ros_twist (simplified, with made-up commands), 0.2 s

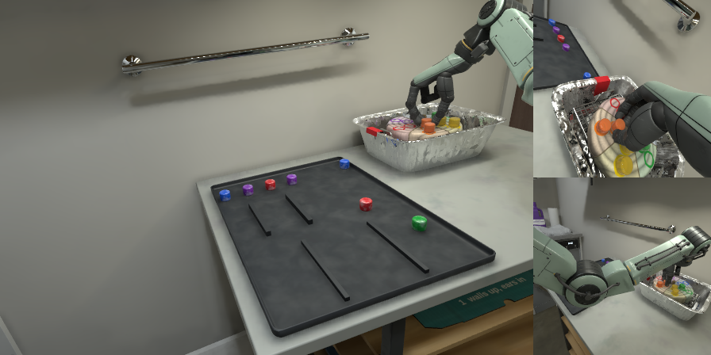R 764 39 114, 0 0 -100, 64 77 0, 18, tips 19 38 148, 31 76 149, 8 74 149, -14 51 68. Camera -122 405 386, 91 7 -41, 3 -99 -10

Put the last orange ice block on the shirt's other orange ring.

twist: {linear: {x: -0.001, y: 0.002, z: -0.005}, angular: {x: 0.00, y: 0.00, z: 0.00}}
gripper: {position: 0.019}
thumb: {thumb_x: 0.000, thumb_y: -0.016, thumb_z: 0.000}
index: {index_x: 0.004, index_y: 0.014, index_z: 0.003}
middle: {middle_x: 0.000, middle_y: 0.015, middle_z: 0.005}
ring: {ring_x: 0.000, ring_y: -0.009, ring_z: 0.000}
